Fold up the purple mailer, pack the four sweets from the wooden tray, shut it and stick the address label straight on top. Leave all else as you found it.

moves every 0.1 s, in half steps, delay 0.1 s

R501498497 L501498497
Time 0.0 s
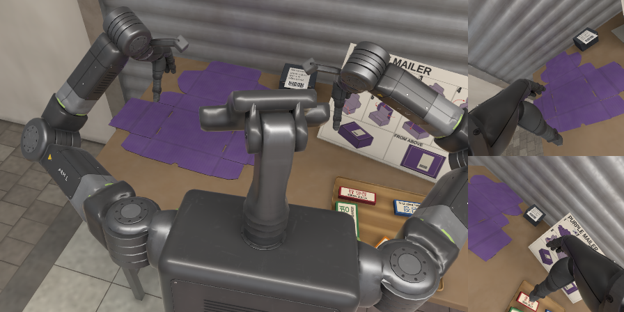C547 R563654425500600500518500598096t515488623i521606624m504606625r487607622l472604602e624640372 L457647441500600500482500402096t515512623i521394624m504394625r487393622l472396602e400652393

R500490496e502488495 L500490496
R500472494502500499500e501464487 L500472494502500499500e510488503
R500454494e501444480 L500452494e518476504
R500444496e500434477 L502446495e520468503
R502450499e499438479 L501450497e517464500
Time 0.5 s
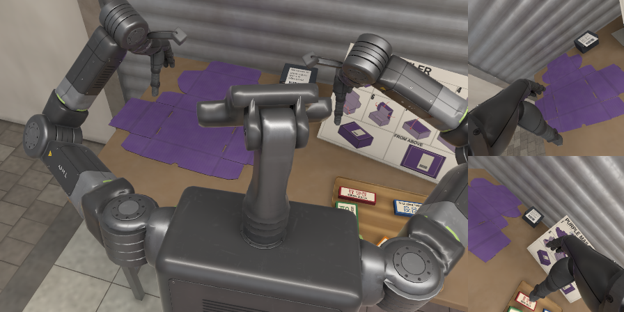C547 R562646425501600501518499598096t515488623i521606624m504606625r487607622l472604602e624631369 L457639440501600501481501402096t515512623i521394624m504394625r487393622l472396602e403647394

R503466501e500450483 L503464501e514472497
R503486503498500501500e500472489 L501484504498500501500e513490501
L503496503
R502502499
L501496497
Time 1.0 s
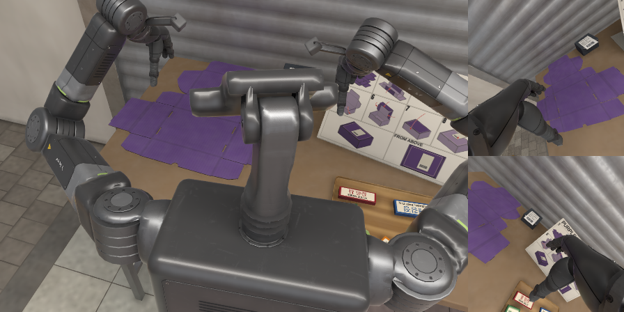C547 R563643425500600500518500598096t515488623i521606624m504606625r487607622l472604602e624624367 L457636441500600499482500402096t515512623i521394624m504394625r487393622l472396602e405645394

hold
hold
B500502499
B498510493
B495522485
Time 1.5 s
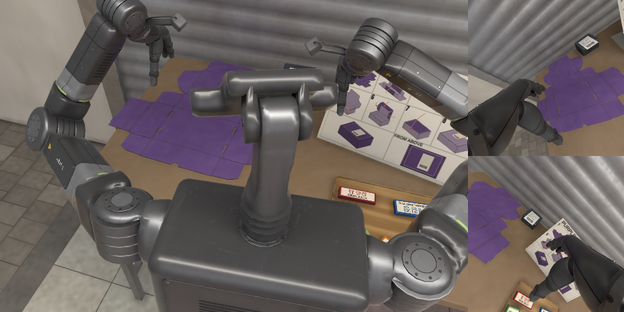C547 R563643425500600500519500598096t515488623i521606624m504606625r487607622l472604602e622624366 L457635441500600500481500402096t515512623i521394624m504394625r487393622l472396602e404644394

B492534476
B491545470
B490553465
B489558461
B489558460
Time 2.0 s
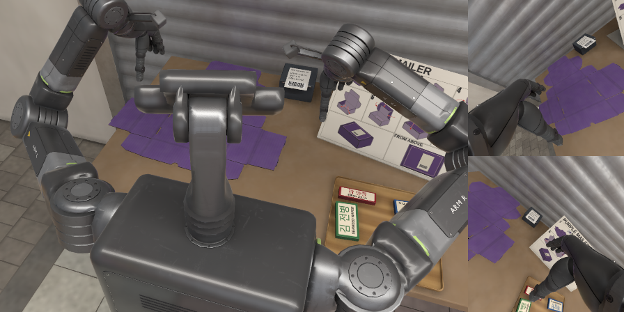C547 R550642418501600500530500595096t515488623i521606624m504606625r487607622l472604602e603624353 L446635447500600500470500405096t515512623i521394624m504394625r487393622l472396602e389644406

B489557461
B490552465
B492544470
B494533478
B496521486
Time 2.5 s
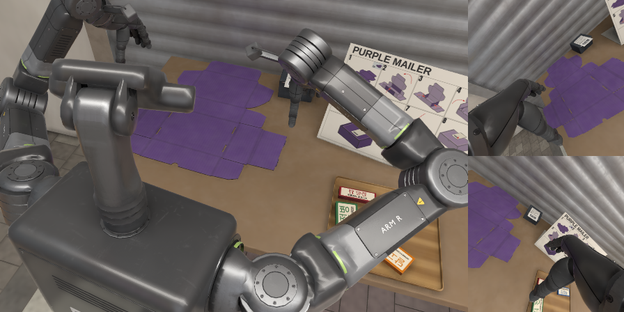C547 R536642414501600500541500591096t515488623i521606624m504606625r487607622l472604602e582624342 L437635454501600500459500409096t515512623i521394624m504394625r487393622l472396602e376644421

B498508494
hold
hold
hold
hold
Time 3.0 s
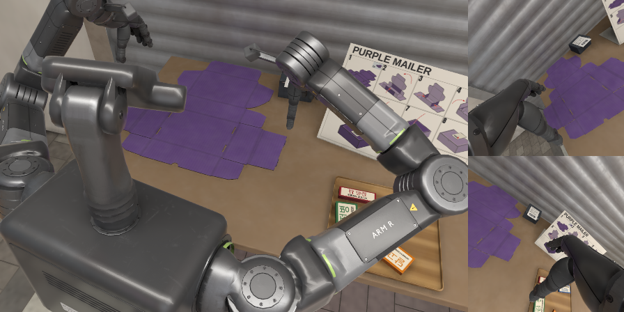C547 R537643413500600500542500591096t515488623i521606624m504606625r487607622l472604602e581624341 L438635455500600500458500409096t515512623i521394624m504394625r487393622l472396602e375644422

hold
hold
hold
hold
R499500498501500502500
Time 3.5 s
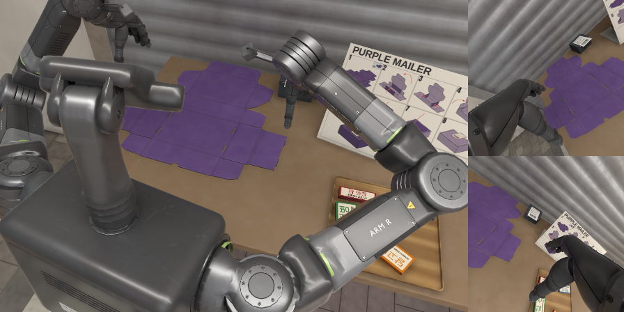C547 R536642413501600500542500591096t515488623i521606624m504606625r487607622l472604602e580624342 L437635455500600500458500409096t515512623i521394624m504394625r487393622l472396602e375644422

R492504501500500506500
R482514504497502516500
R469526509495504525500e498514507
R454538515493508539500e495516510
R441546520489512551500e496528512
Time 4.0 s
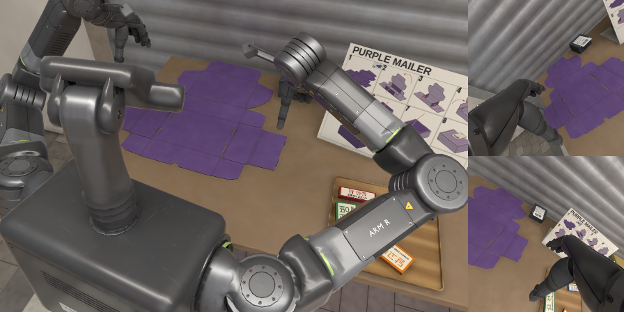C547 R530647415484599497544509589096t515488623i521606624m504606625r487607622l472604602e580627343 L437635455500600500458500409096t515512623i521394624m504394625r487393622l472396602e375644422

R429550522485518563500e492536518
R417552524480524573500e492544518
R408548528475530582500e490548519
R405544531468540591500e487556518
R405534537458550601500e484564519
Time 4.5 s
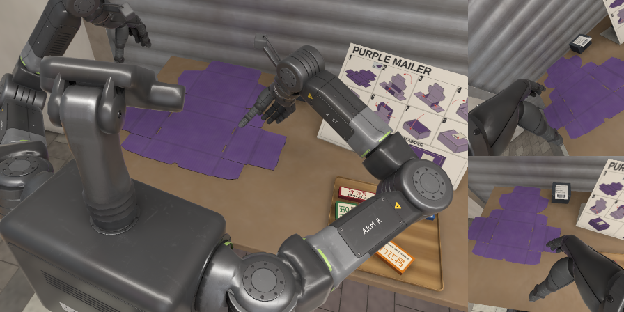C547 R507659422428569491542554573096t515488623i521606624m504606625r487607622l472604602e577637348 L437635455500600500458500409096t515512623i521394624m504394625r487393622l472396602e375644422

R411518548451558608500e482566515
R423502563444564613500e478566517
R441480582439570617500e475562518
R463456597435572618500e471558519
R491432608438570619500e467552521
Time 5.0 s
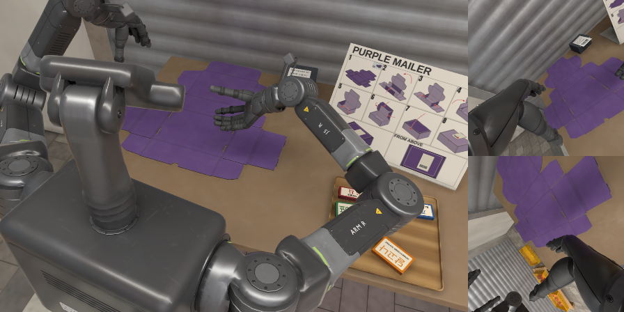C547 R488654441406485529491597522096t515488623i521606624m504606625r487607622l472604602e572652352 L437635455500600500458500409096t515512623i521394624m504394625r487393622l472396602e375644422

R517414615439568623500e464544524
R543412616440564627500e462538525
R567424612439560629500
R588450604439554634500
R599480593439550636500
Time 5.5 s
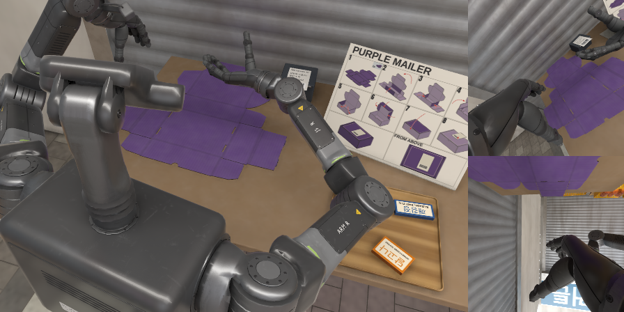C547 R502635471481450585411545506096t515488623i521606624m504606625r487607622l472604602e563661358 L437635455500600500458500409096t515512623i521394624m504394625r487393622l472396602e375644422

R603510583442546637500
R600536569445544633500
R589562555449542628500e454532519
R572580539454540622500e454528519
R555594527459540613500e453526517
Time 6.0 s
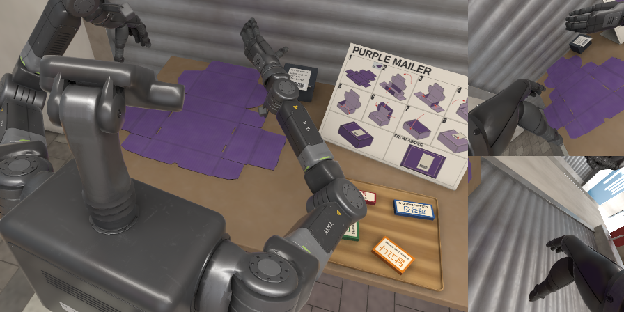C547 R527649489541513590423451542096t515488623i521606624m504606625r487607622l472604602e552669363 L437635455500600500458500409096t515512623i521394624m504394625r487393622l472396602e375644422

R537596514464540603500e455520517
R523598504466538594500e457518516
R511594496469536584500e461514515
R502590489471534572500e462512512
R496580484474532563500e466510511
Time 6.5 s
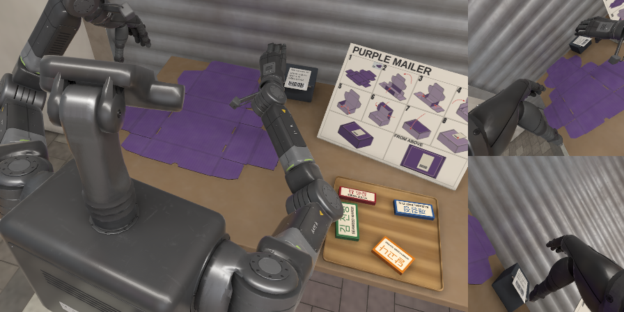C547 R532675489534568565491433574096t515488623i521606624m504606625r487607622l472604602e542673366 L437635455500600500458500409096t515512623i521394624m504394625r487393622l472396602e375644422

R492568484477528553500e469508509
R490556485482524543500e476506509
R492544484484520532500e481504507
R493530486489514521500e487502505
R497514491494508513500
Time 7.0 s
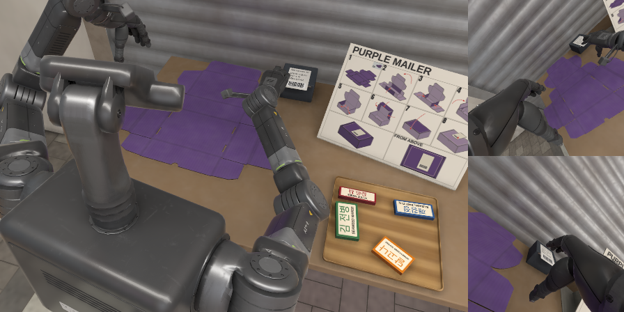C547 R529690485519586548527449581096t515488623i521606624m504606625r487607622l472604602e537675367 L437635455500600500458500409096t515512623i521394624m504394625r487393622l472396602e375644422

R499504496
hold
hold
R501496497
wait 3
R502494495
hold
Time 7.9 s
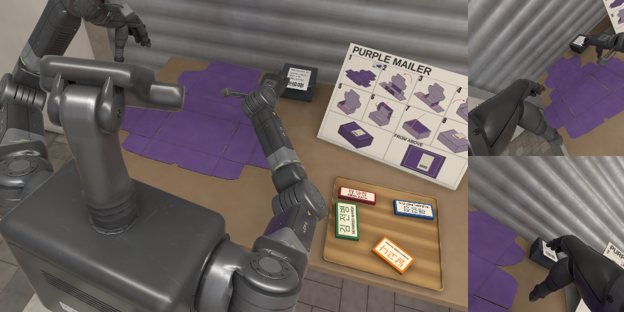C547 R529691485517587547530450581096t515488623i521606624m504606625r487607622l472604602e537675367 L437635455500600500458500409096t515512623i521394624m504394625r487393622l472396602e375644422

hold
hold
R500506496t500501501i500499501m500498500r500498500l500499501 L500526528506498498500t500499500i500501500m500502500r500502500l500501501e466502483
R500516496t500507501i500493501m500493500r500493500l500495503 L496556559513498495500t500493501i500507501m500507500r500507500l500505503e446512471
R499526496t500511501i500488501m500488500r500488500l500492504 L493576577517498494500t500488501i500512501m500512500r500512500l500508504e445526467
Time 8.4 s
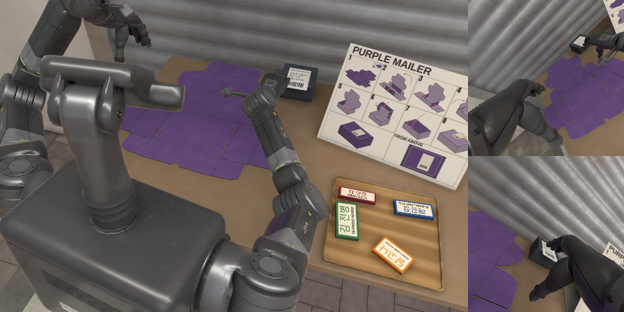C547 R529692485517587547530450581096t515489623i521604625m504605625r488605622l472604603e537676367 L437638458501600502458502409096t515511623i521396625m504395625r487395622l472397603e370645419

R499526498t500515501i500486501m500488500r500488500l501492504 L493576579516498492500t500485501i500514501m500512500r500512500l501508504
R499524498t500513500i500488500m500488500r500488500l501492504 L496576581516496492500t500487500i500512500m500512500r500512500l501508504
R501522497t500512500i500489500m500488500r500488500l500492503 L496574581517496494500t500489500i500511500m500512500r500512500l500508503
R500524496t500506500i500498500m500497500r500493500l500492502 L495576579517498494500t500489500i500505500m500504500r500507500l500508502
R501524497t501520498i500491499m500494499r500496500l500493501 L495574579519498493500t500498500i500501500m500501500r500501500l500504501
